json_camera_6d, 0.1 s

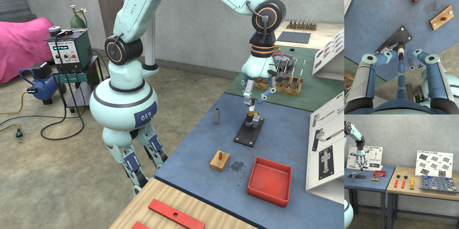R 263 -49 693, 4 83 55, -98 -8 18, 28, tips 0 -22 147, 19 11 147, -19 11 147. Base. Camera 518, -4 -83 -55
{"arm": {"position": [0.263, -0.049, 0.693], "rotation": [-0.196, 0.546, -0.815, -0.980, -0.078, 0.183], "gripper": 0.028, "thumb": [0.000, -0.022, 0.147], "index": [0.019, 0.011, 0.147], "middle": [-0.019, 0.011, 0.147]}, "base": [0.000, 0.000, 0.000]}

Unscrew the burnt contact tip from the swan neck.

{"arm": {"position": [0.263, -0.047, 0.694], "rotation": [-0.195, 0.545, -0.815, -0.980, -0.076, 0.184], "gripper": 0.028, "thumb": [0.000, -0.022, 0.147], "index": [0.019, 0.011, 0.147], "middle": [-0.019, 0.011, 0.147]}, "base": [0.000, 0.000, 0.000]}
